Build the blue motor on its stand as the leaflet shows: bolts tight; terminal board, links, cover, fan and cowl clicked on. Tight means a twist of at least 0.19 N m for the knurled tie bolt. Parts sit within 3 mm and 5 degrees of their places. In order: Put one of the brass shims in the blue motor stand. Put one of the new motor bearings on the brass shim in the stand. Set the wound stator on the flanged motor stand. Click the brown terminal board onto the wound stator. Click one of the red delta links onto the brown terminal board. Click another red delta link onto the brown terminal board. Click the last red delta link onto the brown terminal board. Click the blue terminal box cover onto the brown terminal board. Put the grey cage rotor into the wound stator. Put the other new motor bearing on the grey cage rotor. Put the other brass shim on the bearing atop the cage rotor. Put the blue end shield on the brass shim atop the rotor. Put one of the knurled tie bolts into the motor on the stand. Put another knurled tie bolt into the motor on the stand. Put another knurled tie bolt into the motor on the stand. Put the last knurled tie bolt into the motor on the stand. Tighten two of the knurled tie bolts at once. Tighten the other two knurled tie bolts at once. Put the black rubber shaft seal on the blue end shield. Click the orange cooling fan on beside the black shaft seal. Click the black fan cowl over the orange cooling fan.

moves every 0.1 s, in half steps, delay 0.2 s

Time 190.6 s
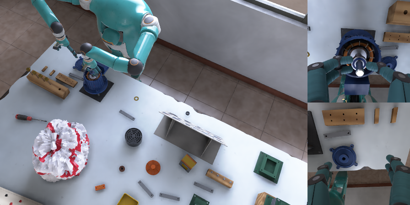C562 R359843521500600500411500546126t500426645i512573647m488573647e320765582 L412834473497600499411498546026t500524630i512480630m488480630e483775446

L500508500
hold
hold
Li500502499m500503498
L500500500t500499500i500501500m500501500
L500498500t500501500i500499500m500499500
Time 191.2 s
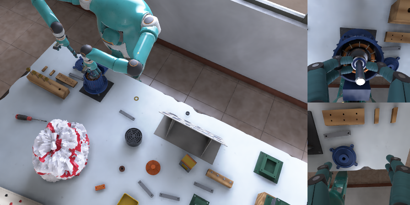C562 R359843521500600500411500546126t500426645i512573647m488573647e320765582 L412838473497600499411498546026t500524630i512480630m488480630e482776446

Lt500503500i500498500m500498500
Lt500504500i500496500m500496500
Li500495500m500495500
Lt500501500
hold
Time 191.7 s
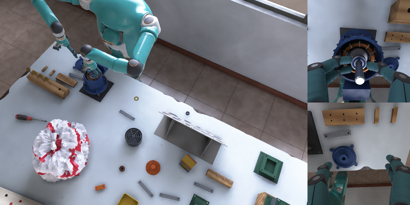C562 R359843521500600500411500546126t500426645i512573647m488573647e320765582 L411837473497600499411498546030t500526630i512479630m488478630e482776446

L500498500
L500488500
L500474500
L500452500
L500432500t500503500i500497500m500497500
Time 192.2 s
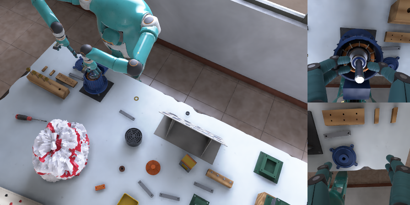C562 R359843521500600500411500546126t500426645i512573647m488573647e320765582 L411836473497600499411498546035t500527630i512475630m488475630e482776446

L504416498t500505500i500494500m500495500
L513414495m500495500
L553442486
L593480474e595484487
L608516469
